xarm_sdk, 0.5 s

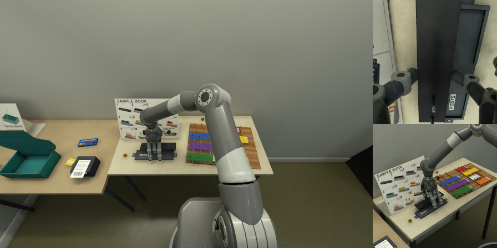R 550 357 50, -3 -1 -100, -100 0 3, 50, tips 0 -38 175, 30 100 175, 0 35 178, -30 99 175. Base. Camera 17 158 900, 65 0 -76, 1 -100 0
arm.set_servo_cartesian([549.9, 356.6, 50.5, 178.3, -0.3, -90.0])
arm.set_gripper_position(281)
arm.move_thumb(0.0, -38.4, 175.5)
arm.move_index(30.3, 99.5, 174.8)
arm.move_middle(0.0, 35.3, 177.9)
arm.move_ring(-30.3, 99.5, 174.8)
base.move(0.0, 0.0, 0.0)

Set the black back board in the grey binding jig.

arm.set_servo_cartesian([543.1, 362.1, 50.6, 178.3, 0.4, -90.0])
arm.set_gripper_position(200)
arm.move_thumb(0.0, -25.9, 172.7)
arm.move_index(30.3, 99.3, 174.9)
arm.move_middle(0.0, 17.2, 172.8)
arm.move_ring(-30.3, 99.3, 175.0)
base.move(0.1, 0.0, 0.0)
